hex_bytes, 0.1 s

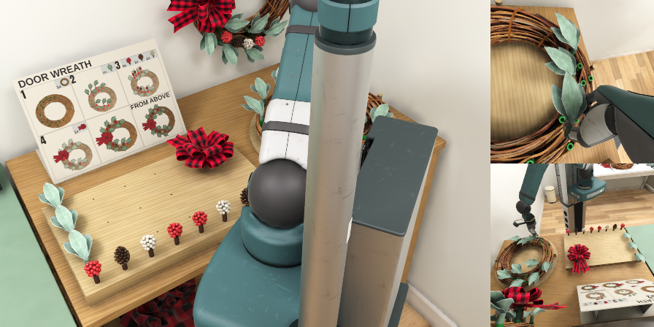R 163 841 1193, -55 80 25, 73 60 -33, 0, tips 18 49 120, 17 70 108, 6 43 74. Base. Camera 940, -2 64 77, 100 3 0

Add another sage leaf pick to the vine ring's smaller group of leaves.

7FB80B8138087F67F6FFF800800800800800800800800800800800800
